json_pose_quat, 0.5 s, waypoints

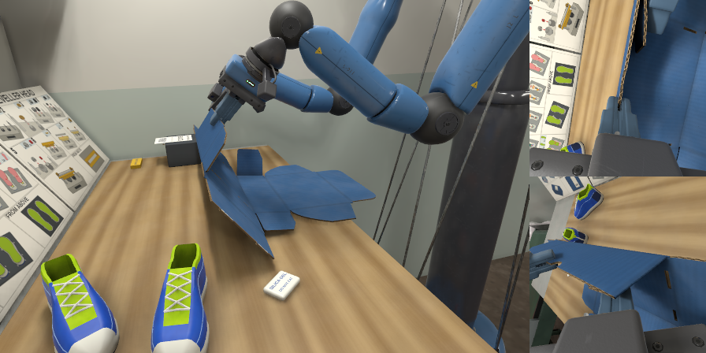R 621 -86 169, 43 70 -56, 43 -71 -56, 0. L 626 31 208, 58 -35 -74, -78 0 -62, 3. Base. Camera 698 667 322, -23 -91 -35, -96 26 -3
{"right": {"position": [0.621, -0.086, 0.169], "rotation": [0.360, -0.875, -0.122, -0.298], "gripper": 0.000}, "left": {"position": [0.626, 0.031, 0.208], "rotation": [0.110, -0.615, 0.700, -0.346], "gripper": 0.003}, "base": [0.000, 0.000, 0.000]}

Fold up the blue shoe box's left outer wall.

{"right": {"position": [0.642, -0.169, 0.185], "rotation": [0.362, -0.874, -0.123, -0.301]}, "left": {"position": [0.656, 0.030, 0.199], "rotation": [0.040, -0.647, 0.705, -0.287], "gripper": 0.000}, "base": [0.000, 0.000, -0.001]}
